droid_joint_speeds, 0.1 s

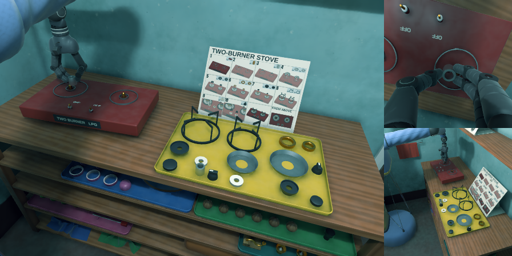R joints 98 -6 -113 72 -71 15 61, 797 229 147, -1 -1 -100, -30 95 0, 21, tips 0 -23 177, 15 21 178, -15 21 178. Torso joints 751. Base. Camera 14 -562 677, 75 24 -61, 33 -94 5

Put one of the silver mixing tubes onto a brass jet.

[-0.04, -0.14, -0.02, -0.19, -0.01, 0.04, -0.04, 0.95, 0.000, 0.000, 0.000, 0.000, 0.000, 0.000, 0.000, 0.000, 0.000, 0.006, 0.000, 0.000, 0.00]
